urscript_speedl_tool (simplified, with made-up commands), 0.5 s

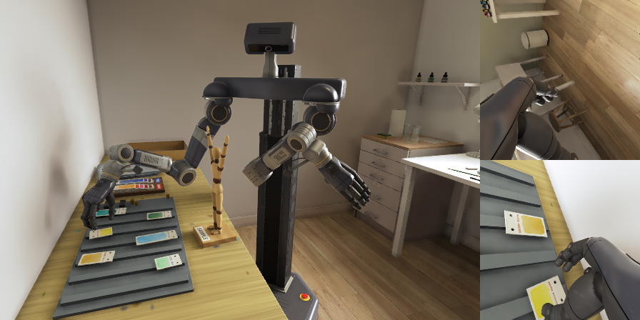R -452 463 872, -2 100 -2, -40 -3 -91, 56, tips 15 11 124, 24 82 126, 6 83 125, -10 40 67, -21 39 60. L 343 348 858, 58 65 49, -41 -29 87, 96, tips 15 12 123, 21 -106 124, 4 -106 125, -13 -107 122, -28 -104 102. Base. Camera 533, 0 27 96, 100 -1 0

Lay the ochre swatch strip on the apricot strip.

right: speedl(in_tool([0.132, 0.189, 0.028, 0.00, 0.06, -1.22]), a=5)
right: rq_move(104)
right: set_thumb([0.000, 0.000, 0.000])
right: set_index([0.000, 0.000, 0.000])
right: set_middle([0.000, 0.000, 0.000])
right: set_ring([0.000, 0.000, 0.000])
right: set_little([0.000, 0.000, 0.000])
left: speedl(in_tool([0.000, 0.000, 0.000, 0.00, 0.00, 0.00]), a=5)
left: rq_move(0)
left: set_thumb([0.000, 0.000, 0.000])
left: set_index([0.000, 0.000, 0.000])
left: set_middle([0.000, 0.000, 0.000])
left: set_ring([0.000, 0.000, 0.000])
left: set_little([0.000, 0.000, 0.000])
set_base([0.000, 0.000, 0.000])
